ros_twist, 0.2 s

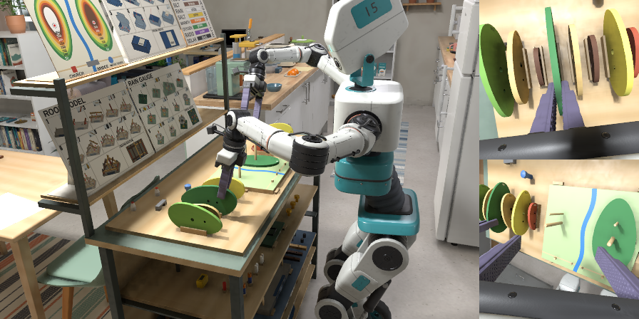R 479 -32 1089, 3 50 -87, -6 -86 -50, 128. L 459 342 962, 25 -1 -97, -6 -100 -1, 9. Base. Camera 8 1482 1574, 30 -88 -38, -95 -31 -4

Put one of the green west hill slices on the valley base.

right_twist: {linear: {x: 0.001, y: -0.002, z: -0.003}, angular: {x: 0.00, y: 0.00, z: 0.00}}
right_gripper: {position: 0.128}
left_twist: {linear: {x: -0.001, y: 0.001, z: 0.065}, angular: {x: 0.00, y: 0.00, z: 0.00}}
left_gripper: {position: 0.000}
cmd_vel: {linear: {x: 0.000, y: 0.000}, angular: {z: 0.00}}
